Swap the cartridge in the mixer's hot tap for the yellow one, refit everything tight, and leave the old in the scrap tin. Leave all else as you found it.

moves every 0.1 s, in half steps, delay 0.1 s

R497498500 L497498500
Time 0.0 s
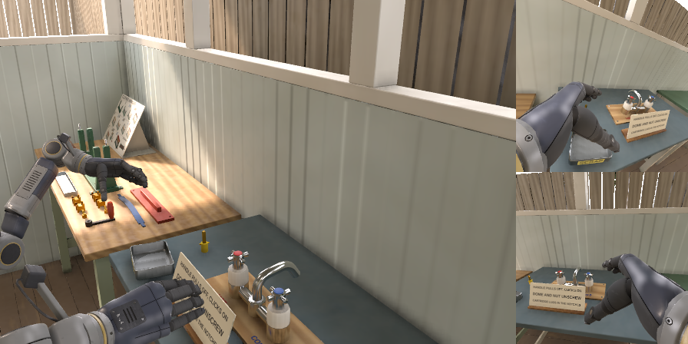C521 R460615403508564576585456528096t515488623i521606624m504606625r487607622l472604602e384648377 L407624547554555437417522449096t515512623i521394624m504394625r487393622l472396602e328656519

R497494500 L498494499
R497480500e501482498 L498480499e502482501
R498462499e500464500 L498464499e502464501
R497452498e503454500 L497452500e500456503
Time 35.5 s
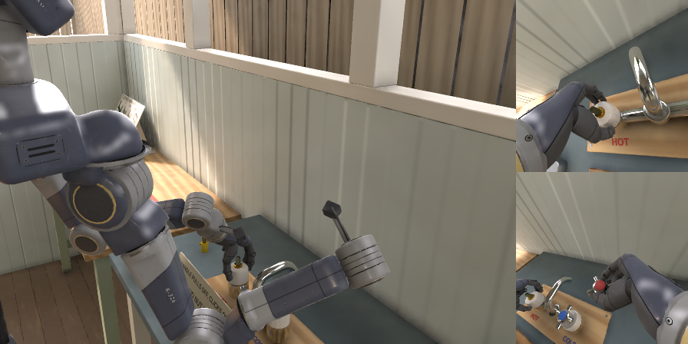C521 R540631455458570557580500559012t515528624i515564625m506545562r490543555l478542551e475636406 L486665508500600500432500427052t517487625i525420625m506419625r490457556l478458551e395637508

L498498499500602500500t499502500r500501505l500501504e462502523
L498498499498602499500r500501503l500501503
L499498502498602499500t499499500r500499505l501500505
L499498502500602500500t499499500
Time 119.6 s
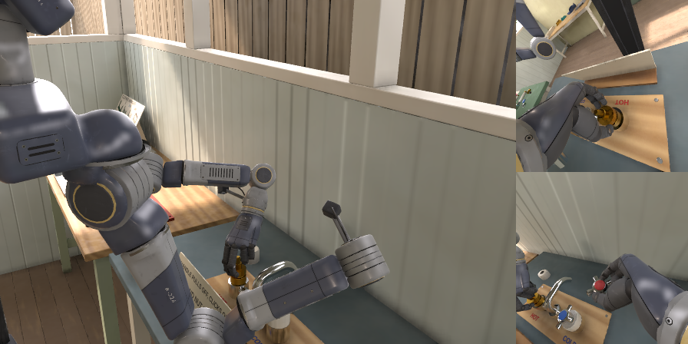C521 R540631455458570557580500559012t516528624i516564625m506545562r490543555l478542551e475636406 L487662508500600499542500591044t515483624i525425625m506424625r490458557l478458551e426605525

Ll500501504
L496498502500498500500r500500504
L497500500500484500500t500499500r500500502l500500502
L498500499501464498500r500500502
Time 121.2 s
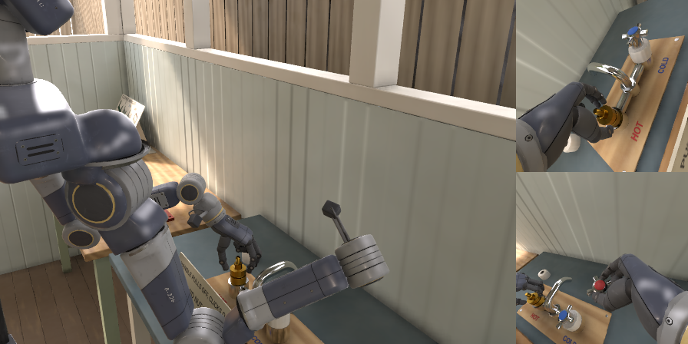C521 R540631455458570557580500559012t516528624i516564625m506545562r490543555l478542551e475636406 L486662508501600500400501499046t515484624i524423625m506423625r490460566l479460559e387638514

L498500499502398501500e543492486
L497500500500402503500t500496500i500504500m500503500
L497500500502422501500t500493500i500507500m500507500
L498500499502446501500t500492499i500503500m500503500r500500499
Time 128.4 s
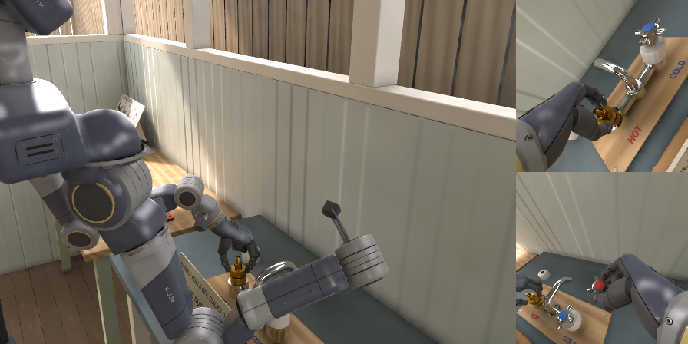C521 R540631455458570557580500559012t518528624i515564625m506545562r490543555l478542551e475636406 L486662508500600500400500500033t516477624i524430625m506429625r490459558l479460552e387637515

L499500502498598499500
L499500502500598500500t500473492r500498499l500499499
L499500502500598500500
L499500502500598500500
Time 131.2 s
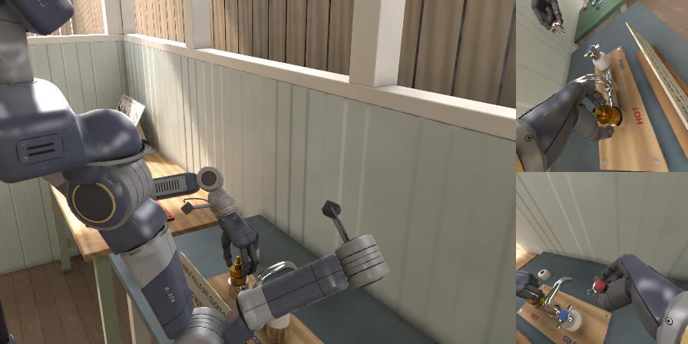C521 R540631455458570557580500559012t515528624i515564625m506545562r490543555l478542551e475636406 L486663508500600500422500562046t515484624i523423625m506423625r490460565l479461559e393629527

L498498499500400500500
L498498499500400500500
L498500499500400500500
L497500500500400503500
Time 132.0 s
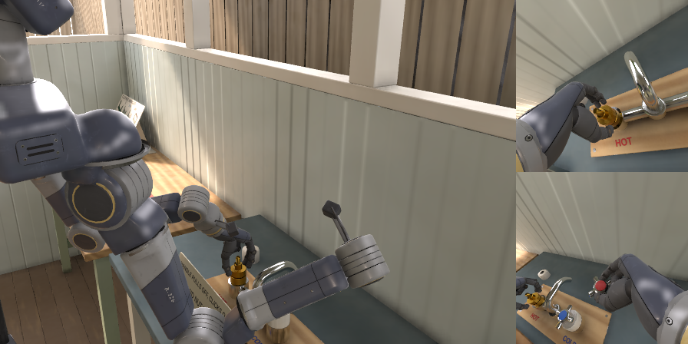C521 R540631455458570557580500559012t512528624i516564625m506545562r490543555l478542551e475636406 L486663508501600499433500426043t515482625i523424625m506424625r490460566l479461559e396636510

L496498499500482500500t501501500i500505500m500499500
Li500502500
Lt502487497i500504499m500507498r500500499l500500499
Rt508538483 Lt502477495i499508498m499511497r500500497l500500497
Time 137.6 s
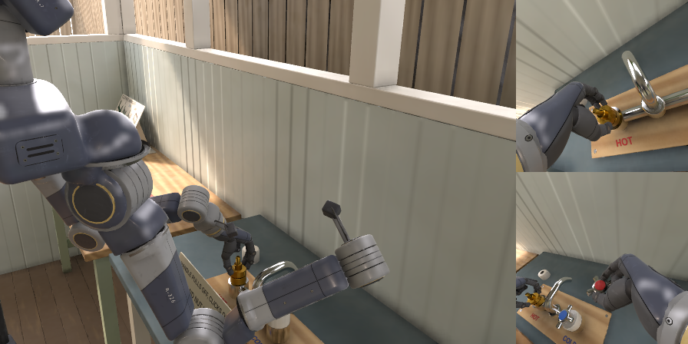C521 R540631455458570557580500559012t516528624i515564625m506545562r490543555l478542551e475636406 L487663508500600500420500440033t515477624i524429625m505429625r490460561l479460555e393636512

L497500500501598498500t501473492r500499497l500500498
L497500500501598498500
L497500500500598500500
L497500500500598500500r499499499l500499499
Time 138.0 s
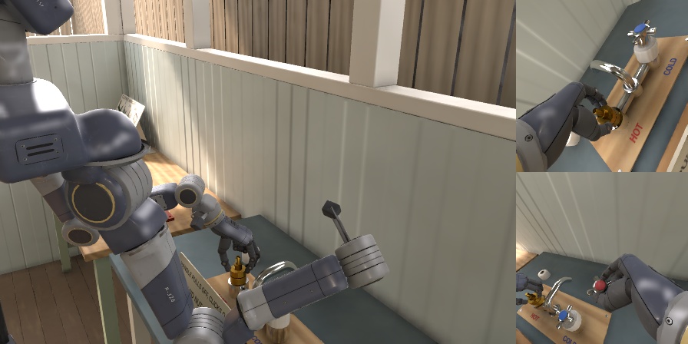C521 R540631455458570557580500559012t515528624i515564625m506545562r490543555l478542551e475636406 L487663508500600500400500509033t515477624i524429625m506429625r490459558l479460553e387635518

L497500500500598500500
L497500500500598500500
L497500500500598500500r500499499l500499499
L497500500500598500500
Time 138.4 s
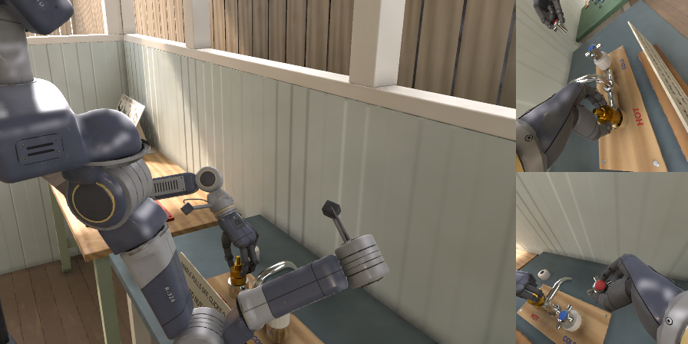C521 R540631455458570557580500559012t515528624i515564625m506545562r490543555l478542551e475636406 L487663508501600501433500574033t515477624i524429625m506429625r490459557l478459552e396626530

L497500500499594502500
L498498499499570502500
L497498497500546500500
L496498499500536500500
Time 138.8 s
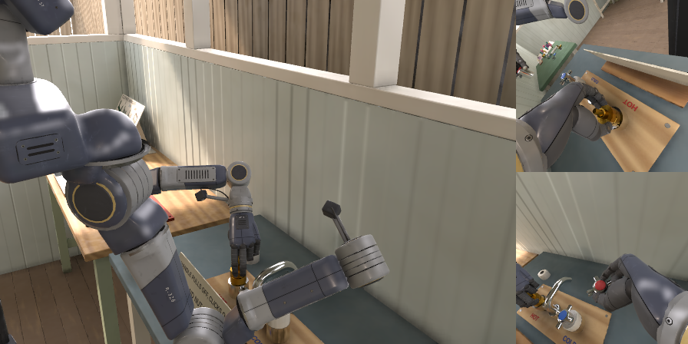C521 R540631455458570557580500559012t515528624i515564625m506545562r490543555l478542551e475636406 L487663508501600499492501600033t515477624i524429625m506429625r490458556l478458551e412614532

L496498499502534501500
L497498497502532501500t500473492r500499500
L497498497500532500500t500479495i499510498m500511497
L496498499500526500500t500493498i500503499m500504499
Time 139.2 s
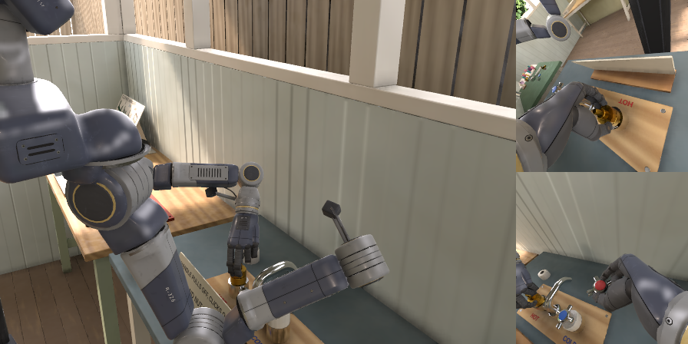C521 R540631455458570557580500559012t515528624i515564625m506545562r490543555l478542551e475636406 L487663508500600500518500598033t515477624i524429625m506429625r490458556l478458551e420609530

L496498499500518500500t500501500i500499500m500499500r500501500
L496498499500516500500t500502500i499498500m500498500
L497498500500516500500t500502500i500497500m500496500
L497498500502514501500t500503500i500496500m500496500
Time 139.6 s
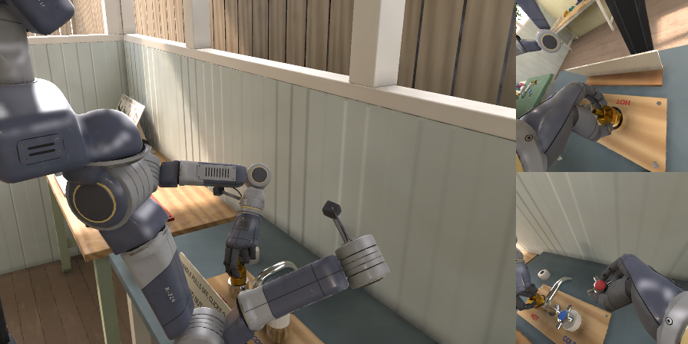C521 R540631455458570557580500559012t515528624i515564625m506545562r490543555l478542551e475636406 L487663508501600499534501594038t516480624i524427625m506427625r490458556l478458551e424605528

L496500499502510501500t500504500i500496500r500500503l500502504
L496500499501492498500i500498500r500501503l500501503e494500510
L497500500501472498500m500499500r500501507l501502506
L496500502498464499500
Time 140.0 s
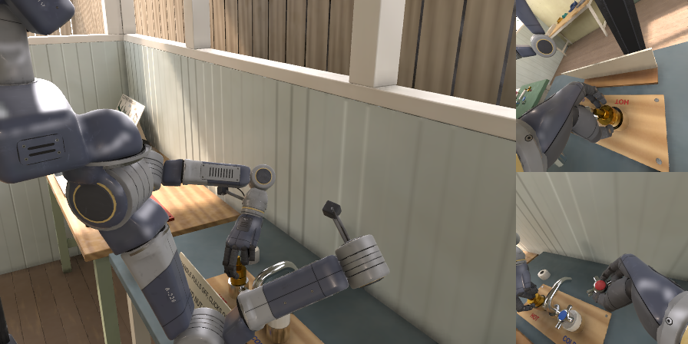C521 R540631455458570557580500559012t515528624i515564625m506545562r490543555l478542551e475636406 L487663508500600500538500593045t515483624i524423625m506423625r490459559l478460554e425604527

L494498500498466499500l500500503
L496498499500466500500r500500502l500500502
L498498499500466500500r500500502
L497500500500468500500
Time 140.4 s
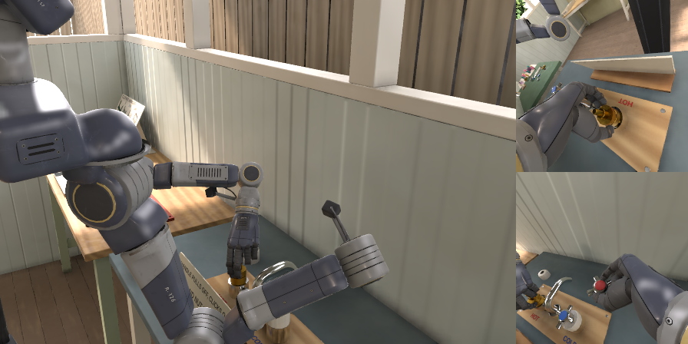C521 R539631456458570557580500560012t515528624i515564625m506545562r490543555l478542551e475636406 L487663508501600500512500599046t515484624i524423625m506423625r490460564l478460558e418609531

L497500500500468500500r500500501l500500501
L496498499498466499500
L494498500498466499500
L497498500500468500500
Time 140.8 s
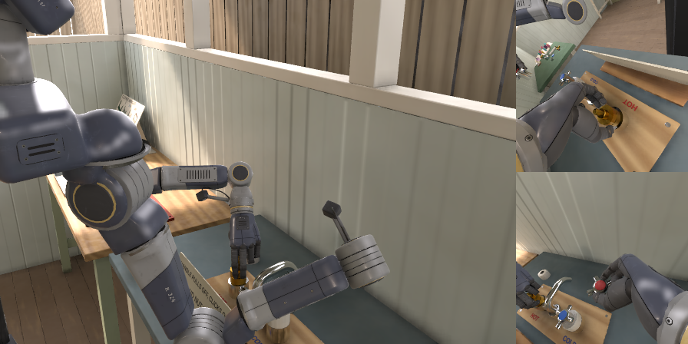C521 R540631455458570557580500559012t515528624i515564625m506545562r490543555l478542551e475636406 L487663508500600500486500599046t515484624i524423625m506423625r490460566l478461559e411615533

L497500500500468500500e472516505
L497500500500466500500l501500500
L496500499500462500500
L496498499500440500500
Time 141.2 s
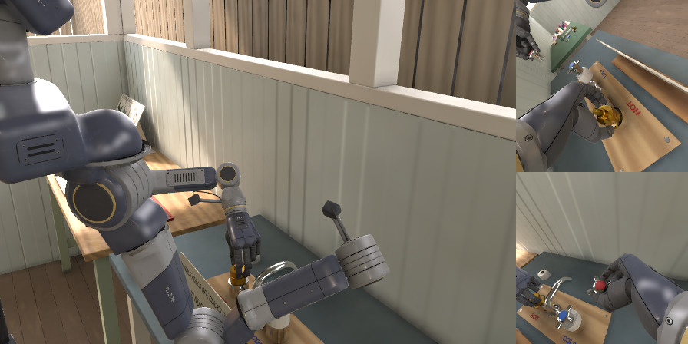C521 R540631455458570557580500559012t515528624i515564625m506545562r490543555l478542551e475636406 L487663508500600500461500592046t515484624i524423625m506423625r490460566l478461560e404620533

L497500500500414500500
L497500500500402500500
L496498499500400500500
L497498497500398500500
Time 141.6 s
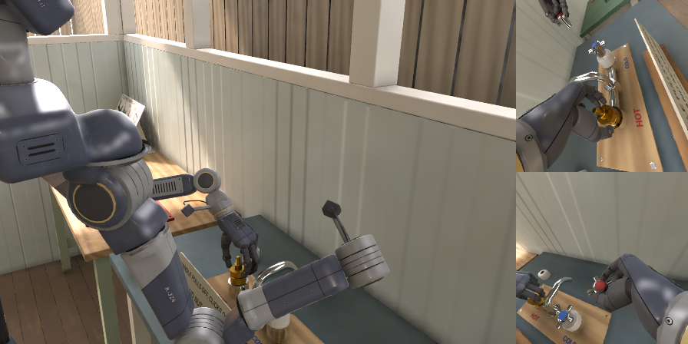C521 R540631455458570557580500560012t515528624i515564625m506545562r490543555l478542551e475636406 L487663508500600500416500555046t515484624i524423625m506423625r490460566l479461560e391629528

L498498499500398500500
L498500499500400500500
L498500499500400500500
L497500500502398501500
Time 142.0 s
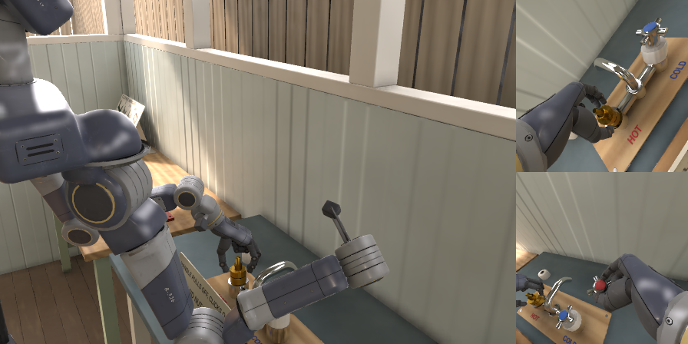C521 R540631455458570557580500559012t515528624i515564625m506545562r490543555l478542551e475636406 L487663508500600499402500481046t515484624i524423625m506423625r490460566l479461560e387637516

L497500500502402501500t500496500i499504500m500504500e560486488
L498500499503422500500t500490500i499510500m500505500
L497500500502446501500t500495500i500504500m500505500
L497498500500472500500t500501500m500505500
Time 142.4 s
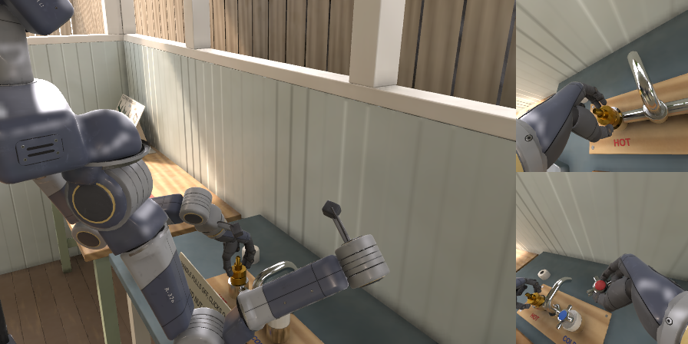C521 R540631455458570557580500559012t515528624i515564625m506545562r490543555l478542551e475636406 L487663508501600500438501422039t515480624i523428625m506426625r490460566l479461560e398635512

Li500499500m500505500
Lt501493499i499503500m500502499
Lt501481497i499508499m500506498r500500498l500500498
L497500497500506500500r500500497
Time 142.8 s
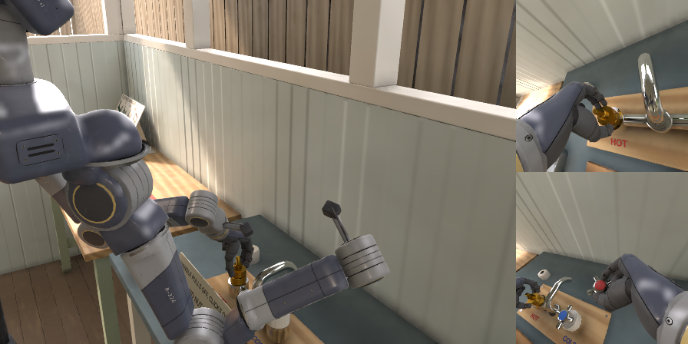C521 R540631456458570557580500559012t515528624i515564625m506545562r490543555l478542551e475636406 L487663508501600500448501415037t515481624i524428625m506429626r490460566l479461560e400634511

L497500500500528500500t501478495i499510498m500509497l501500497
L497500500499554502500t501475493i499512497m500512496r500500497
L496502502499580502500t502471490i498514496m500513495r500500497l501500498
L496502502500600500500t502467488i498516495m499515494r500500497l500500498e444510523
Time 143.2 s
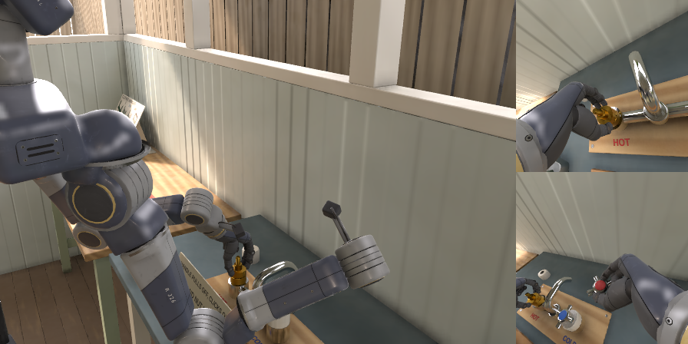C521 R540631455458570557580500559012t515528624i515564625m506545562r490543555l478542551e475636406 L487663508500600500431500428034t515478624i524430625m506429625r490460562l479461557e396636512

Rt503538483 L496500502501606498500t502471490i498513496m499513495r500500497l500500498
L497500500500606500500t502468489i498515496m499515495l500500498
L499500502500608500500t502465487i498518495m500517494r500499497l500499498
L497500503500608500500t503463486m500518493l500499498
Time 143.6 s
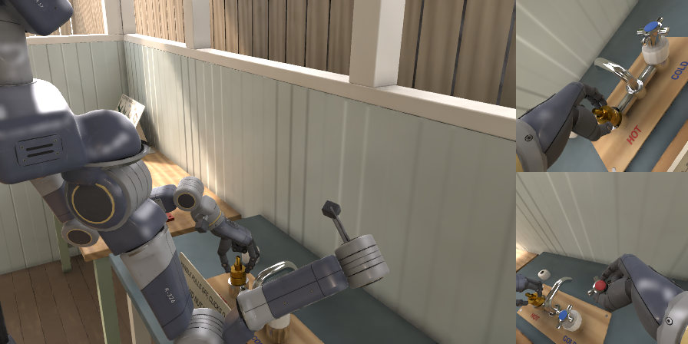C521 R539631455458570557580500559012t513528624i515564625m506545562r490543555l478542551e475636406 L486663507500600500400500498033t515477624i523430625m505429625r491460559l479461554e387636518

L497500503500608500500
L499500502500604500500r499499499l500499499
L499498502498578499500l500499499
L499498502498550499500
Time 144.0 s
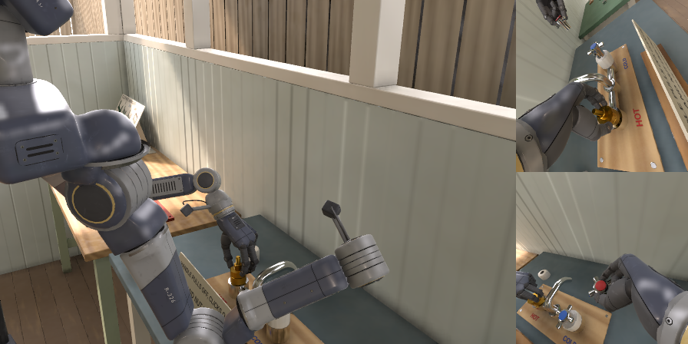C521 R540631455458570557580500559012t512528624i515564625m506545562r490543555l478542551e475636406 L486663508501600501430500571032t516477624i524430625m506430625r490459557l479459552e395626531

L498498499500536500500t501463485m500517493r500498499l500499499
Rt507538483 L498498499502532501500
L498498499500524503500e526476509
L497498500500490500500
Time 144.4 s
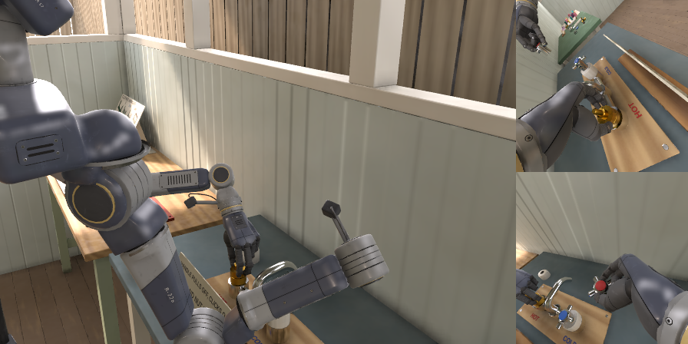C521 R539631456458570557580500559012t512528624i515564625m506545562r490543555l478542551e475636406 L486663508501600500456500590032t516477624i524430625m506429625r490457556l478458551e402621533

hold
hold
hold
hold
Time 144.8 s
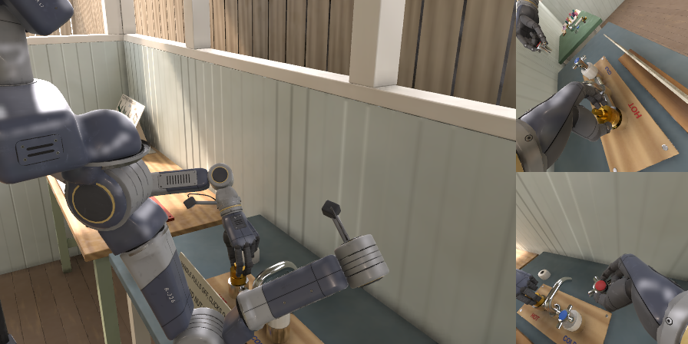C521 R539631455458570557580500559012t513528624i515564625m506545562r490543555l478542551e475636406 L486663508501600500452501588032t514477624i524430625m506429625r490457556l478458551e400622534

L500498500500514500500
L498498499500526500500
Rt508538483 L498498499500532500500
L498498499500532500500
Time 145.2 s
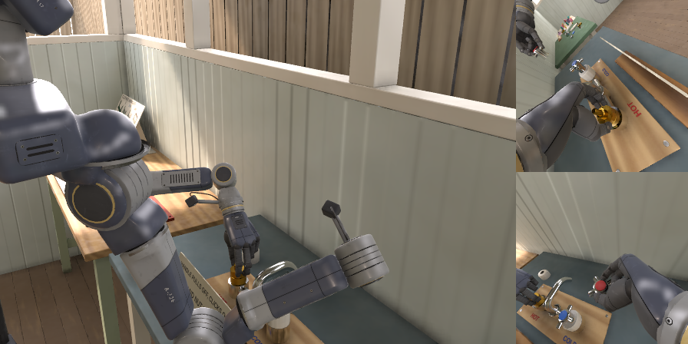C521 R539631455458570557580500559012t513528624i515564625m506545562r490543555l478542551e475636406 L486663508501600500461501592032t515477624i524430625m506429625r490457556l478458551e403620534

L498498499501524498500
L498498499501514498500
L497498500500496500500t500464486i498519494
hold
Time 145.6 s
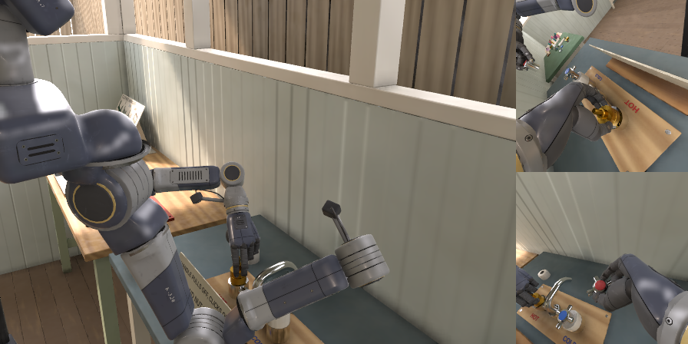C521 R540631456458570557580500559012t515528624i515564625m506545562r490543555l478542551e475636406 L486663508502600500477501597032t517477624i524430625m506429625r490457556l478458551e407617534

hold
hold
hold
L498498499500510500500
L498498499500520500500
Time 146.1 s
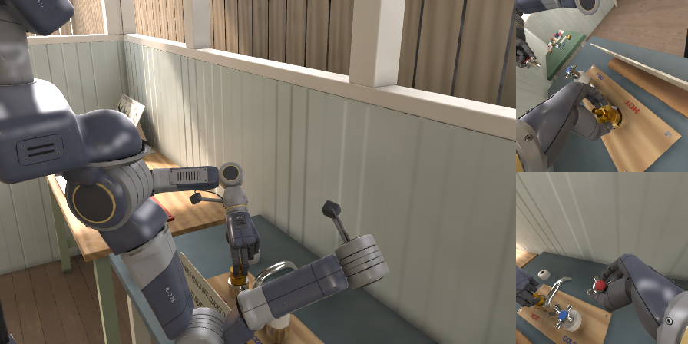C521 R540631455458570557580500559012t515528624i515564625m506545562r490543555l478542551e475636406 L486663508502600499474501596032t516477624i525430625m506429625r490457556l478458551e406617534

L498498499500524500500
L498498499500524500500
L497498497501524498500
L496498499501524498500
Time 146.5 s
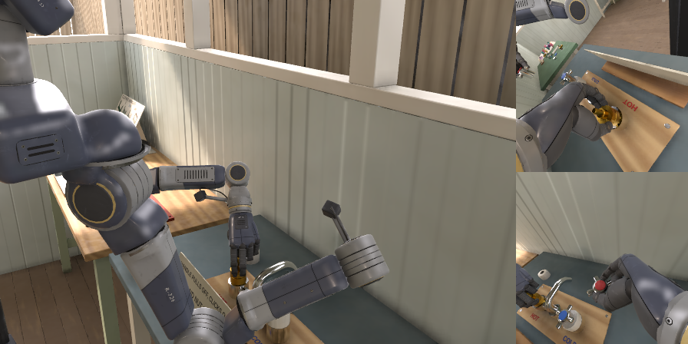C521 R540631455458570557580500559012t515528624i515564625m506545562r490543555l478542551e475636406 L486663508501600499489501599032t516477624i525430625m506429625r490457556l478458551e411614533

L496498499500524500500
L496500499500522500500
L497500497500514500500t498464486m500517494
L497500497502506501500
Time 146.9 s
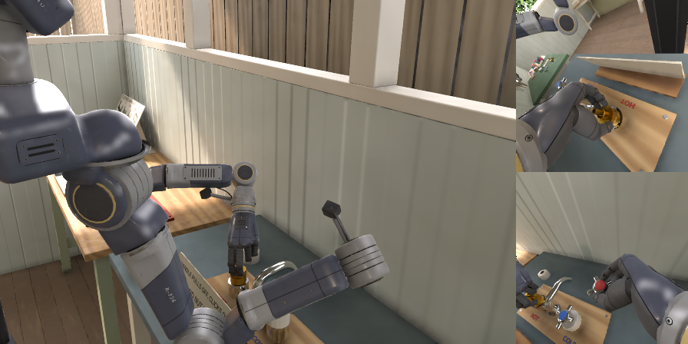C521 R540631455458570557580500559012t515528624i515564625m506545562r490543555l478542551e475636406 L486663508502600499506501600032t518477624i525430625m506430624r490457556l478458551e415611532

hold
Lt496464485m500516494
Lt496472491i497514496m500512496
Lt498490498i499505499m500504499
L497500500t500501500i500499500m500499500
Rt504538483 Lt500502500i501498500m500498500
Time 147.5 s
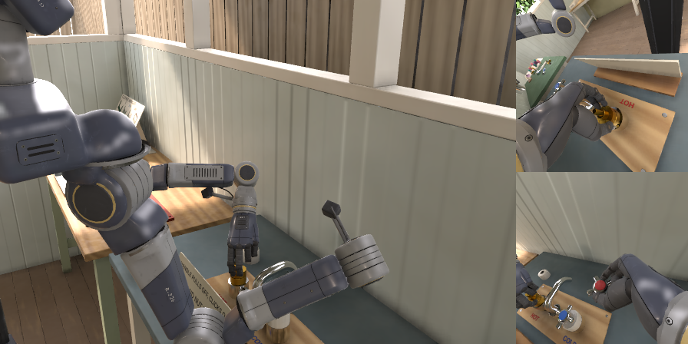C521 R540631455458570557580500559012t515528624i515564625m506545562r490543555l478542551e475636406 L486663508501600499508501600033t518478624i524430625m505430624r490457556l478458551e416611532

Lt500502500i501497500m500497500
Lt500503500i500496500m500496500
Lt498506499i499495500m501494500r500502504l500502504
Lt498504500i499497500m501496501r500501503l500501503
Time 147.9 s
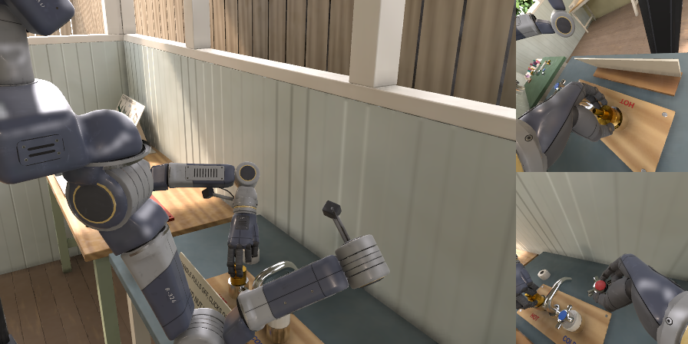C521 R540631455458570557580500559012t514528624i515564625m506545562r490543555l478542551e475636406 L486663508501600499508501600040t518481624i525426625m505426624r490457556l478458551e416611532

Lt498501500m501499501r500502506l501502506
Lr500501504l500500503
L496496499t499495500i499504500m500504500r500501506l501501505
L496482499500494500500t499488500i499512500m500512500
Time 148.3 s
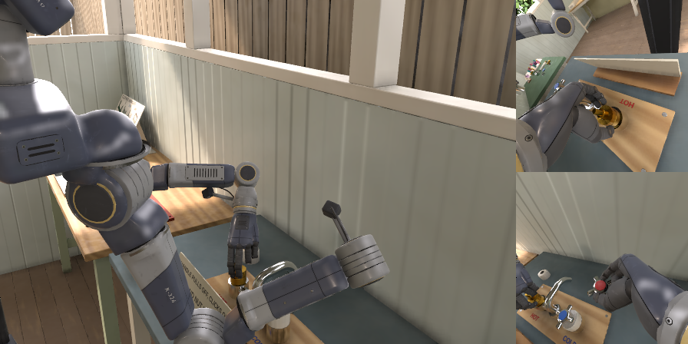C521 R540631455458570557580500559012t514528624i515564625m506545562r490543555l478542551e475636406 L486663508501600499508501600046t516484624i524423625m506423625r490459562l478460556e416611532

L497466500500486500500t499488500i500512500m500512500
L497446500500478500500t500497500i500501500m500502500
L496434502501470498500t501494498i500501499m500502498e479496525
L498436512501468498500t500501499i500496500m500496499
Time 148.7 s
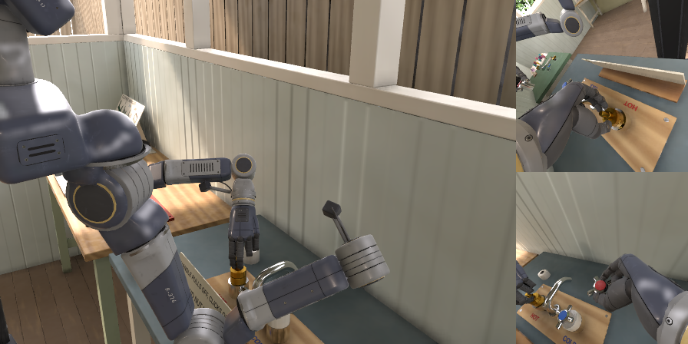C521 R540631455458570557580500559012t514528624i515564625m506545562r490543555l478542551e475636406 L486656508501600500498501600025t515474624i524434625m506433626r490459566l479461559e414611534

L499448523500468500500t500512501i500488501m500488501
L505470544499466502500t499521501i500481501m500481501
L508492562499466502500t500518501i500485500m500484501
L509504573500468500500t500510500m500492500
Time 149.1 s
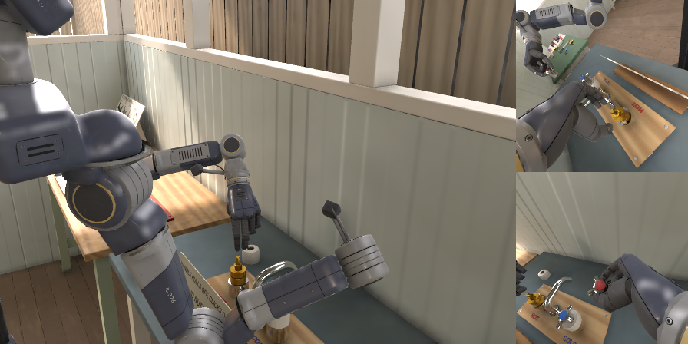C521 R540631455458570557580500559012t514528624i515564625m506545562r490543555l478542551e475636406 L487645513501600500473500596048t515484625i524421626m506421626r490459566l479461559e409610539

L508510577500468500500
L510512579500466500500
L509512576500466500500
L509514573501468498500
